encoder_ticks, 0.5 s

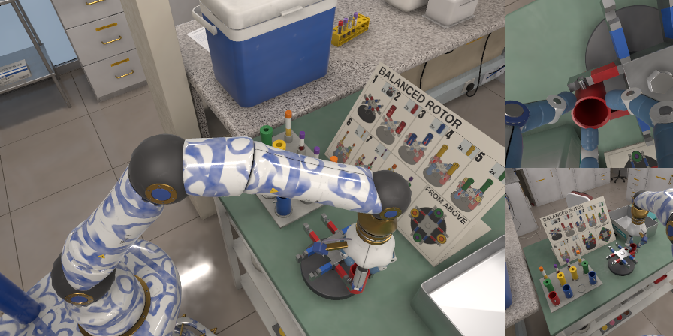R joints 48 33 -5 79 3 68 -67, 390 -410 1005, -1 0 -100, 97 24 -1, 33, tips 0 -22 146, 22 13 146, -21 13 146. Torso joints 522. Camera 8 -484 1741, 50 43 -76, 59 -81 -7
2592,2426,1990,2946,2080,2826,1289,33,0,-22,146,22,13,146,-21,13,146,522

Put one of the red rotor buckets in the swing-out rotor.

2592,2430,1990,2950,2081,2817,1289,18,0,-15,144,11,8,143,-12,8,143,522
